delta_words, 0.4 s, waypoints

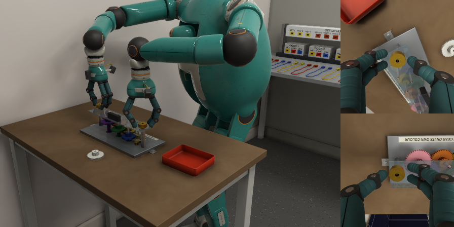R -264 407 1191, 1 100 0, 76 -1 -64, 34, tips 0 -26 145, 12 25 147, -12 25 147. L -89 407 1003, 1 100 0, -96 1 -29, 34, tips 0 27 146, 12 -25 147, -12 -25 147. Base. Camera 506, 0 35 94, 100 0 0

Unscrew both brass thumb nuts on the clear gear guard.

R left 1 up 1 cw 48 open 1t500500500i500500500m500500500 L left 1 up 1 near 1 tipaway 1 cw 49 open 1t500500500i500500500m500500500 B500500500
